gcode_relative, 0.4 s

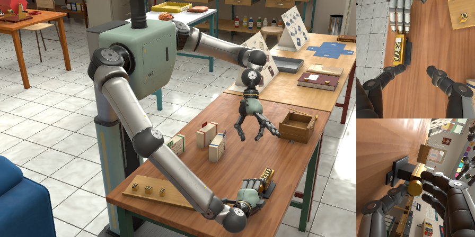R 637 -127 859, -4 99 -16, -32 14 94, 26, tips 0 -24 145, 23 18 146, 0 20 147, -23 17 146. L 539 14 976, 24 -52 -82, -97 -5 -26, 38, tips 0 29 145, 23 -103 129, 0 -27 147, -23 -102 129. Base. Camera 1003 -1197 1714, -49 75 -46, 85 53 -3

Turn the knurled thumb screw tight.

T1 G91 G1 X0.0 Y-0.3 Z-0.1 A-4.2 B39.1 C-7.9 S8.6
T1 M100 (thumb) 0.0 12.6 -4.5
T1 M100 (index) 0.0 -7.3 -1.7
T1 M100 (middle) 0.0 -8.7 -2.0
T1 M100 (ring) 0.0 -7.3 -1.7
T2 G91 G1 X0.0 Y0.0 Z0.0 A0.0 B0.0 C0.0 S37.5
